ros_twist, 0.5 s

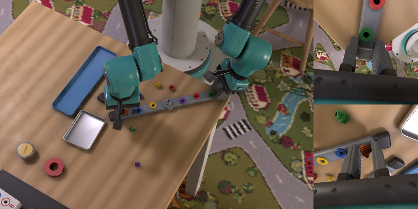R 778 -117 35, 0 0 -100, 24 -97 0, 22. L 667 160 22, 15 -37 -92, -93 -37 0, 27. Camera 1473 47 1301, -50 -5 -87, -13 99 2

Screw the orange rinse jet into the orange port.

right_twist: {linear: {x: -0.003, y: -0.001, z: 0.002}, angular: {x: 0.00, y: 0.00, z: -0.01}}
right_gripper: {position: 0.002}
left_twist: {linear: {x: 0.000, y: 0.000, z: 0.000}, angular: {x: 0.00, y: 0.00, z: 0.00}}
left_gripper: {position: 0.000}
